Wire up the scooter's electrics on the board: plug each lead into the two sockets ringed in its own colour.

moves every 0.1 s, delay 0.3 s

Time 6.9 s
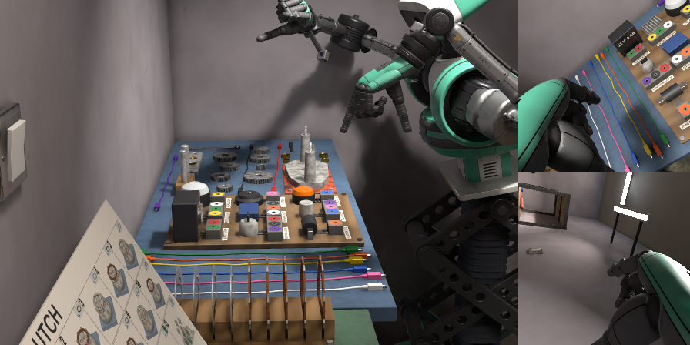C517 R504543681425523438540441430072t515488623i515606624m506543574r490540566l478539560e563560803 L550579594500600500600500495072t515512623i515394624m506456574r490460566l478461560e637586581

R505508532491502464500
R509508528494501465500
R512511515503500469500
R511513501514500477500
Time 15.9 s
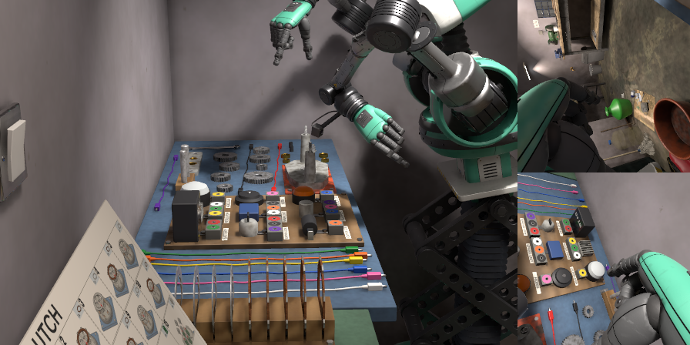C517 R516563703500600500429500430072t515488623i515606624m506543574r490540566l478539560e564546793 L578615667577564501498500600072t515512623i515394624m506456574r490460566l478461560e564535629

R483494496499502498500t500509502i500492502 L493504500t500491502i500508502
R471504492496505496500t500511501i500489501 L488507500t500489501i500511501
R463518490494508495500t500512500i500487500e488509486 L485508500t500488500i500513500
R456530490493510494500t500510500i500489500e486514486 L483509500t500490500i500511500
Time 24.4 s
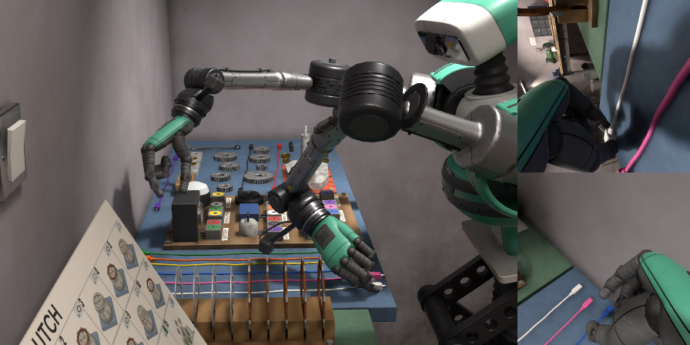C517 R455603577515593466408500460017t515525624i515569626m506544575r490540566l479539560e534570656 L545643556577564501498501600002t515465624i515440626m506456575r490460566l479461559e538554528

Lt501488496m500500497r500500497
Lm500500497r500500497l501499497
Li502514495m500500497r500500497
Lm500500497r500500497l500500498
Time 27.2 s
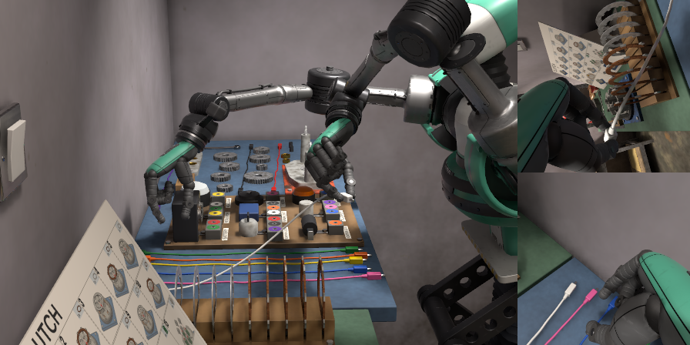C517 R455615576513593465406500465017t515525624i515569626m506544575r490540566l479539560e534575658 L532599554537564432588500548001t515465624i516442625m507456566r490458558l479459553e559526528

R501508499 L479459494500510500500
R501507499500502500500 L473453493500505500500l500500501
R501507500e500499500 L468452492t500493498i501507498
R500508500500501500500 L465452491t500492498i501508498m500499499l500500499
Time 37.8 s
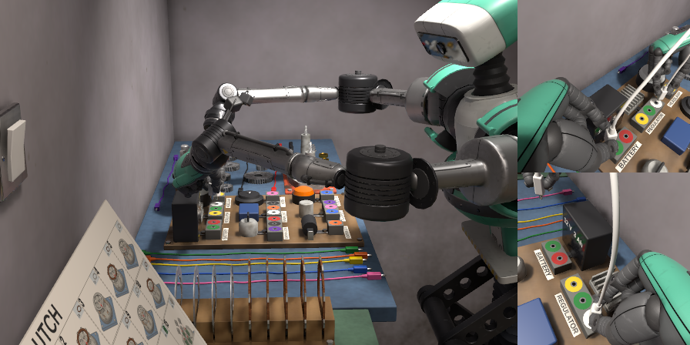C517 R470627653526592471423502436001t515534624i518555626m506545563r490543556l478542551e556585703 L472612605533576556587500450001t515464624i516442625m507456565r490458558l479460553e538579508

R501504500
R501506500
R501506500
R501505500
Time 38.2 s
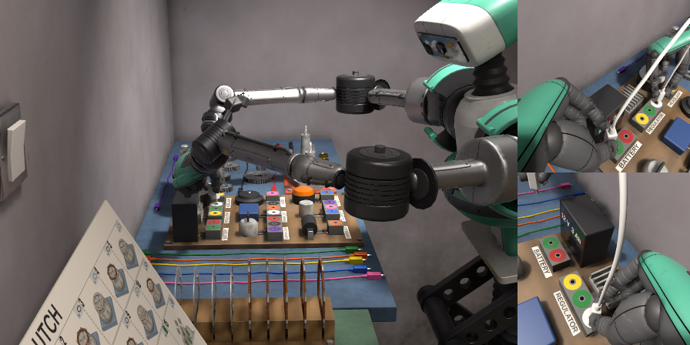C517 R470628653528592473422505437001t515534624i518555626m506545563r490543556l478542551e555585702 L472612605533576556587500450001t515464624i516442625m507456565r490458558l479460553e538579508

hold
hold
R500504501
R500508500500500498500t503521492i503478490m500499501r500500501
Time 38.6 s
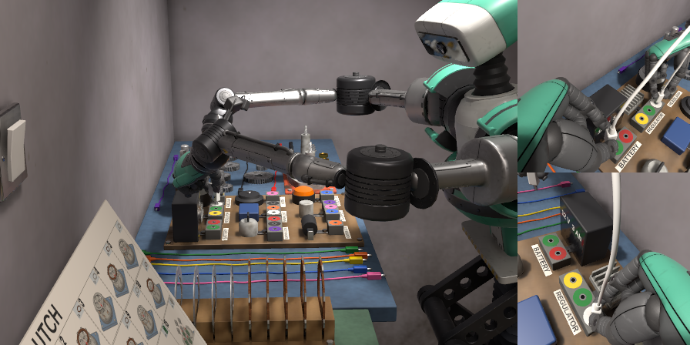C517 R470630653527592472422504437001t515534624i518555626m506545563r490543556l478542551e555586702 L472612605532576556587500450001t515464624i516442625m507456565r490458558l479460553e538579508

R501512500499498497500t503529487i504470484
R501513499499492497500t504530487 L500500500
R501514499500485498500i506470484r500500499
R500515499501481499500t503529487m500501499
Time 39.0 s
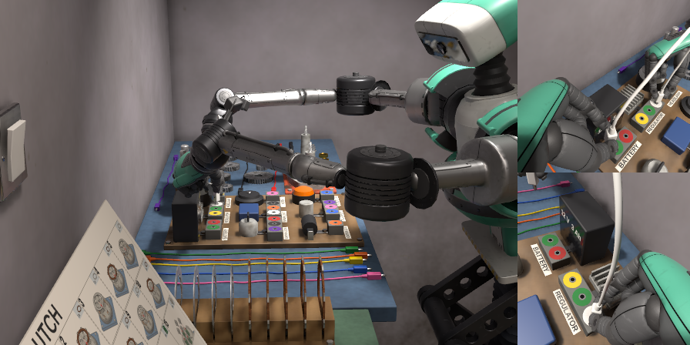C517 R470630653527592472422504437001t515534624i517555626m506545563r490543556l478542551e555586701 L472612605532576556587500450001t515464624i516441625m507456565r490458558l479460553e538579508

R500516499501479499500
R500514499501479500500 Lt502494498i500505499m500500501
R502514499501480500500
R502514500501487499500
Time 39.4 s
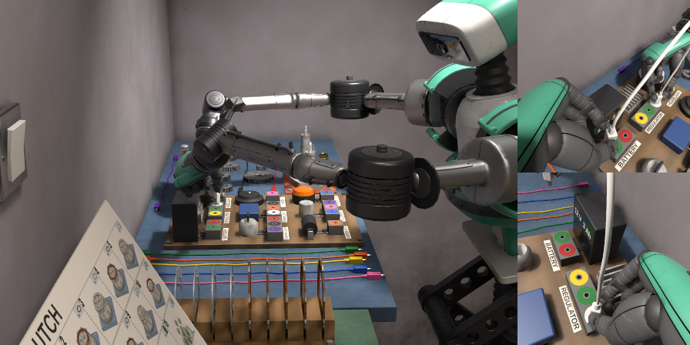C517 R470632653533591475431505428000t516534624i517554626m506544563r490543556l478542551e550587695 L472612605532576556587500450001t515464624i516441625m507456565r490458558l479460553e538579508

hold
hold
hold
hold
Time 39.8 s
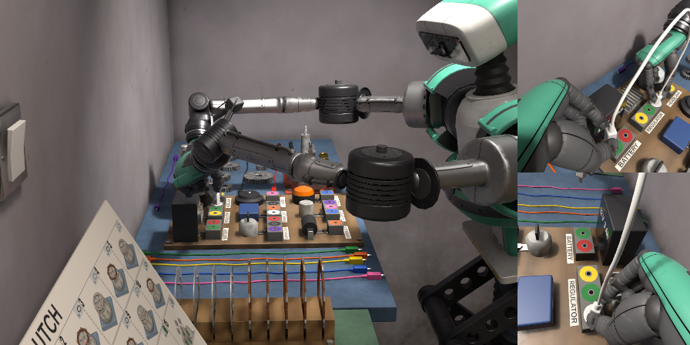C517 R470633652538591485453504412001t518533624i516553625m506545563r490543556l478542551e542587684 L472612605532576556587500450000t516464624i516441626m507456566r490458558l479460553e538579508

hold
R503514501501499499500 Lt500496499i501507498
hold
hold
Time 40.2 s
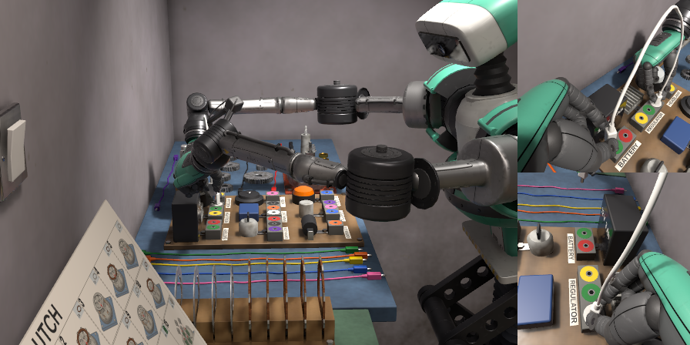C517 R470633652538591485454505411001t519533624i516553625m506545563r490543556l478542551e542587683 L472612605532576556587500450000t516464624i516441626m507456566r490458558l479460553e538579508

hold
Re502512501
Re502517500
Re502519499
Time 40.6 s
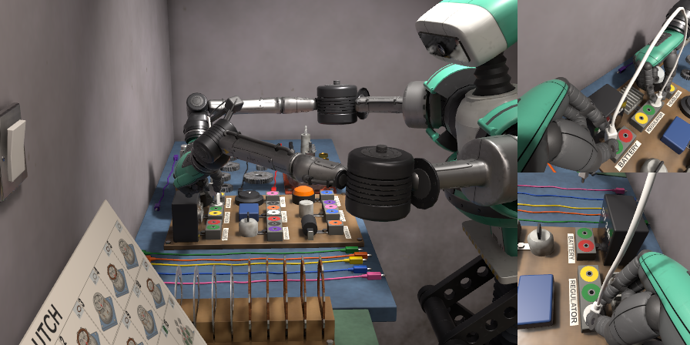C517 R470633652538591485455505411001t519533624i516553625m506545563r490543556l478542551e542587683 L472612605532576556587500450001t516464624i516441626m507456566r490458558l479460553e538579508

Re502518498
Re502518497
Re501518496
Re501518495
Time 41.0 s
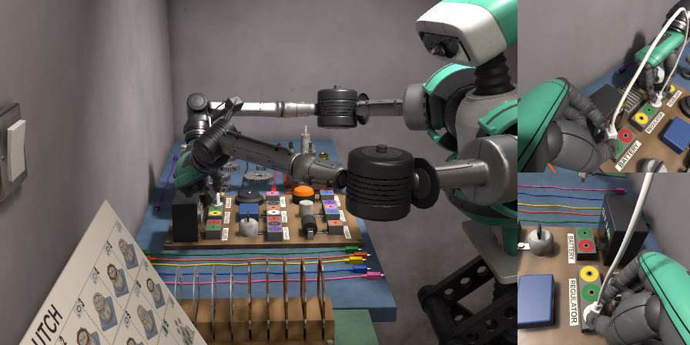C517 R470633652538591485455504411001t519533624i516553625m506545563r490543556l478542551e542591683 L472612605532576556587500450001t516464624i516441626m507456566r490458558l479460553e538579508

R502513502e501516494
Re501516493
hold
hold
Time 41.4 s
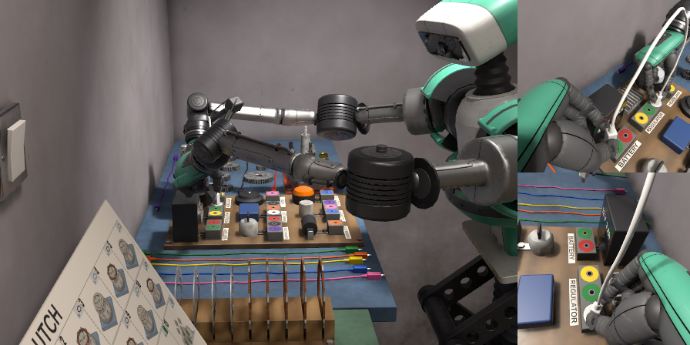C517 R470633652538591485455504411001t519533624i516553625m506545563r490543556l478542551e541595680 L472612605532576556587500450001t516464624i516441626m507456566r490458558l479460553e538579508

hold
R502508501501501500500t500518494i503483493
R501503501500501500500t500502500i500498500
R500502501t500499500i500501500 Lt499495498
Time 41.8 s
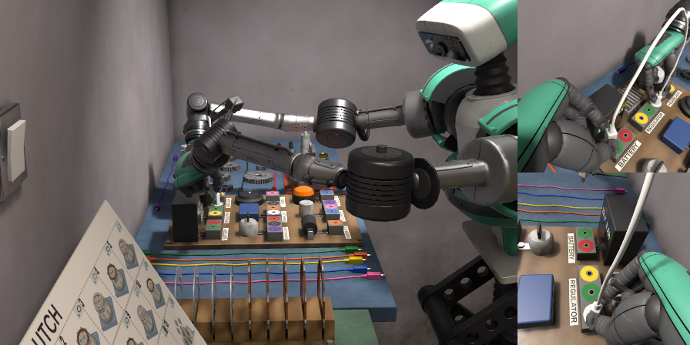C517 R470633652538591485455505411001t519533624i516553625m506545563r490543556l478542551e541598678 L472612605532576556587500450001t516464624i516441626m507456566r490458558l479460553e538579508

R500499501t500499500i500501500 L500500501
R497491501t500498499i500501499 L503499503
R494481503501500501500t500498499i500502499 L507499506
R494470507502501506500t498494500i499509499m500500502r500499502l500499501 L513499513
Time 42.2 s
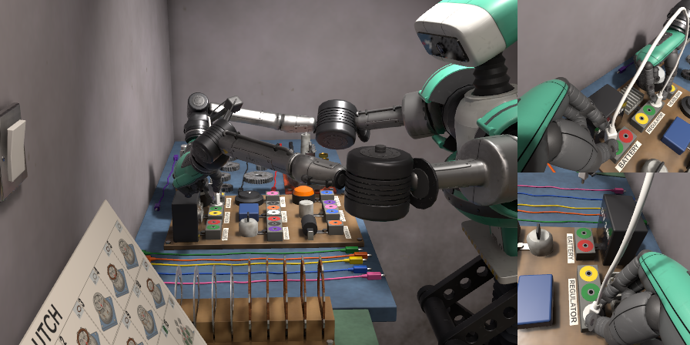C517 R470633652538591485454504411004t519531625i516556626m506545563r490543556l478542551e542599679 L472612605533576556587500450001t515464624i516441626m507456566r490458558l479460553e538579508

R499464512504501511500t497495500m500498507r500498506l501498505 L519499519500501500500
R511462521506502514500t497498500m500499504r500499505l500499503 L526499527501506500500
R523464527507502516500t498502500m500499506l501499505 L531500533501512501500
R534469531507502516500m500501504r500500502l501499504 L533504536501516501500
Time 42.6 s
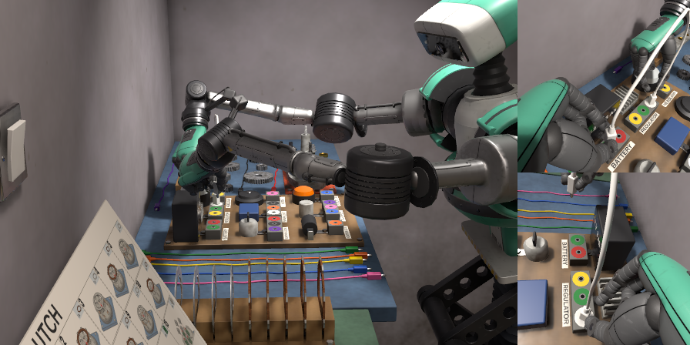C517 R467624654533593486453504412011t518527624i516561625m507545564r490542557l478541552e540595678 L475612608533576556587500450001t515464624i516441626m507456566r490458558l479460553e539579508

R540475531506501515500r500500502 L534507536501517501500e492507520
R544481530506501513500m500500502r500500502l500500502 L532513535501517501500
R545485529506501512500m500500502r500500502l500500501 L530517532501517501500
R543488527505501510500 L525522527501516501500
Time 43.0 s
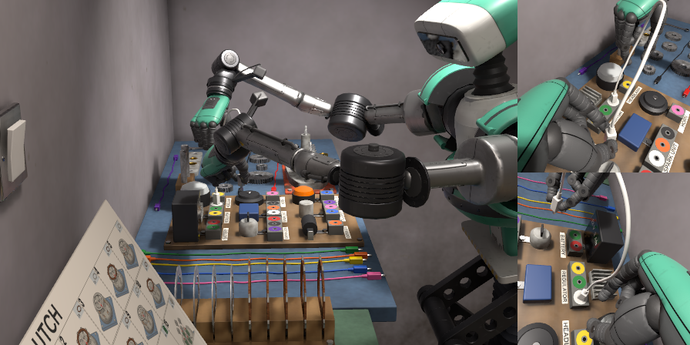C517 R476611665512599496450502413012t515528624i515566625m507544571r490541562l479540558e551598695 L488612621541576551577501437001t515464624i516441626m507456566r490458558l479460553e537580512

R540491525504501508500m499500502r500499501 L518524520501514501500
R533494520r500499501 L512524513501511500500
R526496516r500499501 L507522507501509500500
R518497512 L503519503501507500500
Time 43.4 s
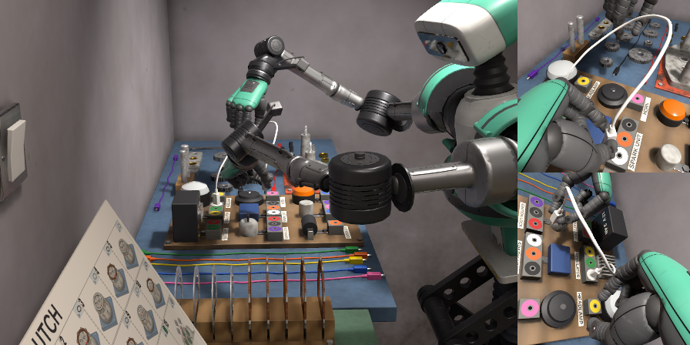C517 R493605677495600504449501414012t515528624i515566625m507544573r490541564l479539559e572599711 L499620633550576541561503421001t515464624i516441626m507456566r490458558l479460553e534585521

R512498508500499500500r500500501 L501514502500505501500
R506499504 L500507501
R502500502500500500500
hold
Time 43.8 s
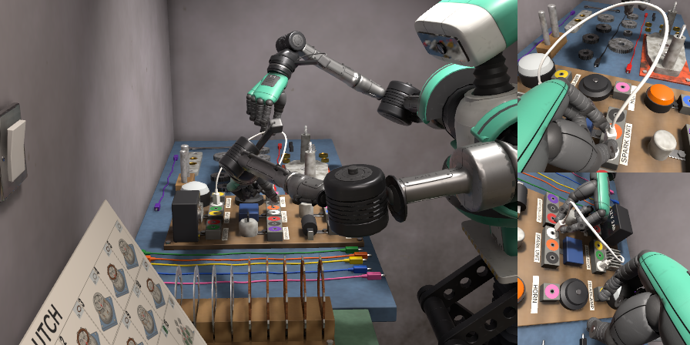C517 R502603682493600505448501414012t515528624i515566625m506544574r490540565l479539559e586595718 L502627636554576536551504414001t515464624i516441626m507456566r490458558l479460553e533593527

R500500500
hold
L500500499501500499500
L501500499503500498500
L501501498504500497500
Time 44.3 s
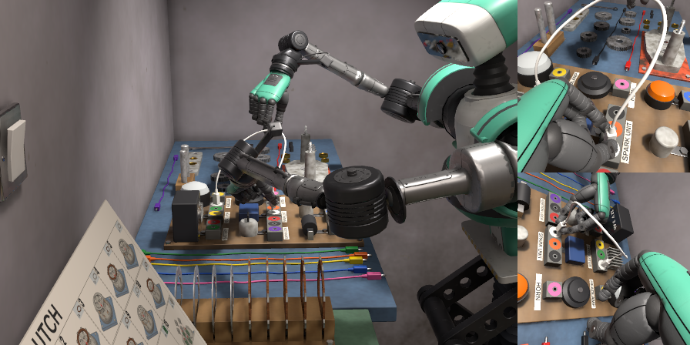C517 R503603684493600505449500414012t515528624i515566625m506544574r490540566l479539559e588593719 L502629636554576535550504413001t515464624i516441626m507456566r490458558l479460553e533594528

L501502499
L500504499t502495499
L500506500
L501507500
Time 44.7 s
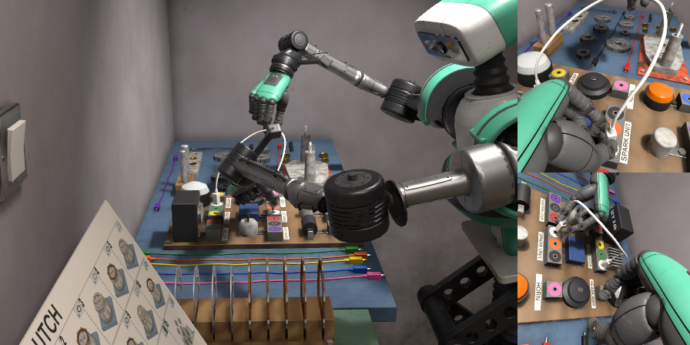C517 R503603684493600505449500414012t515528624i515566625m506544574r490540566l479539559e588593719 L502629636556574537550506413001t515464624i516441626m507456566r490458558l479460553e534595527

hold
Lt499494499i501507498
L500502499t499493498i501508497m500500499
Lt499491498i502510497m500499498r499499499l500499499
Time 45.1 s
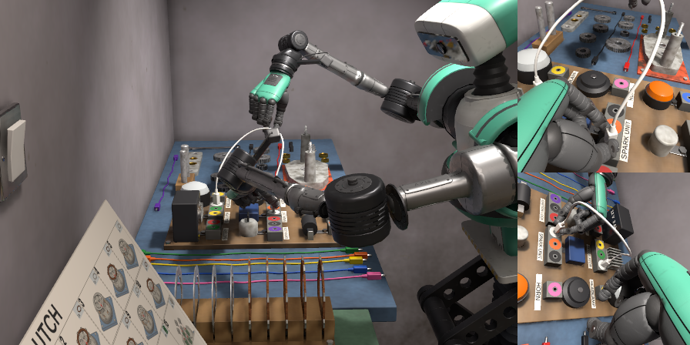C517 R503603684493600505449500414012t515528624i515566625m506544574r490540566l479539559e588593719 L502631636557573538550506414001t516465624i516442626m507456566r490458558l479460553e534597527

Lt499490496i502511496r499499498
Lt499488496i502513496
L500506500500500498500t500479492i503521491e500501501
L500511499501501496500t502473488i505528487e501506503
